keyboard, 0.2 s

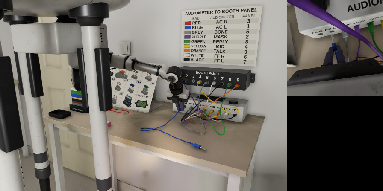R 194 390 1199, 23 89 39, 86 0 -51, 12. Base. Camera 438, 0 26 97, 100 1 0

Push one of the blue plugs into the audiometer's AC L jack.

> d3 w3 e1 x12
